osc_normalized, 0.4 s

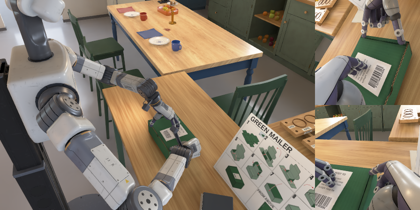R 523 -145 868, -3 71 -70, 100 5 0, 73, tips 18 -14 122, 17 105 124, 7 43 74, -10 40 66, -21 39 60. L 476 -17 882, -13 8 -99, -84 53 15, 96, tips 15 13 123, 22 -106 124, 3 -113 125, -12 -107 121, -28 -103 103. Base. Camera 123 -853 1700, 29 75 -60, 93 -37 -2

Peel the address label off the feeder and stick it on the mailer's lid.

[0.002, -0.001, 0.001, -0.003, 0.001, 0.005, -0.46, -0.019, 0.010, 0.003, -0.006, 0.001, 0.001, 0.000, 0.000, 0.000, 0.000, 0.000, 0.000, 0.000, 0.000, 0.000, -0.196, -0.009, -0.001, 0.000, 0.000, 0.000, -1.00, 0.000, 0.000, 0.000, 0.000, 0.000, 0.000, 0.006, 0.036, 0.000, 0.000, 0.000, 0.000, 0.000, 0.000, 0.000, 0.000, 0.000, 0.000]
